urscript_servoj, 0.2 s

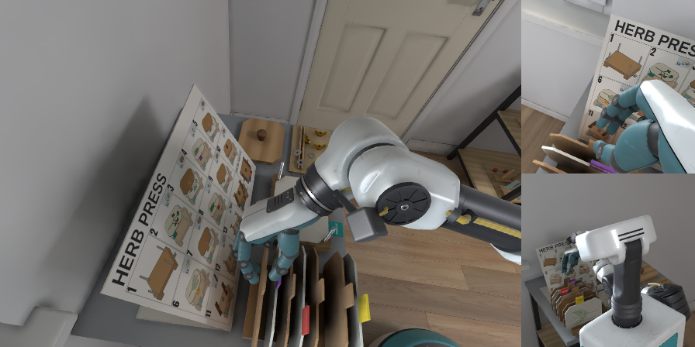R joints 62 17 42 31 -71 6, 701 -337 214, 2 43 -90, 98 -18 -7, 13, tips 15 33 124, 24 61 126, 7 61 125, -10 40 66, -21 39 60. Torso joints 400. Base. Camera 746 -232 608, -11 -58 -80, -99 9 8
servoj([1.0842, 0.3048, 0.7397, 0.5434, -1.2384, 0.0985])
rq_move(219)
set_thumb([0.015, 0.033, 0.124])
set_index([0.024, 0.061, 0.126])
set_middle([0.007, 0.061, 0.125])
set_ring([-0.010, 0.040, 0.066])
set_little([-0.021, 0.039, 0.060])
set_torso([0.400])
set_base([0.000, 0.000, 0.0000])

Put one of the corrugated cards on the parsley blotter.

servoj([1.0815, 0.3042, 0.7093, 0.5492, -1.2100, 0.0807])
rq_move(220)
set_index([0.024, 0.061, 0.125])
set_middle([0.007, 0.062, 0.125])
